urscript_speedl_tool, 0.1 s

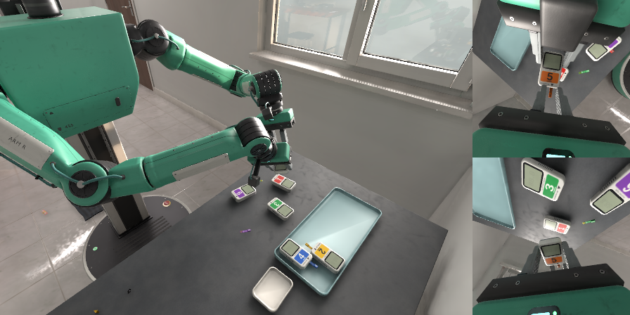R 126 487 555, 45 80 40, -88 33 33, 44. L 136 469 621, 26 92 -28, -88 35 33, 20. Camera 589, -1 63 78, 100 2 0

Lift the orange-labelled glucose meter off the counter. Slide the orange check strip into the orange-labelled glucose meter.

speedl(in_tool([0.000, 0.000, 0.000, 0.00, 0.00, 0.00]), a=5) # right
rq_move(185) # right
speedl(in_tool([-0.008, -0.011, 0.004, 0.00, 0.15, -0.01]), a=5) # left
rq_move(208) # left
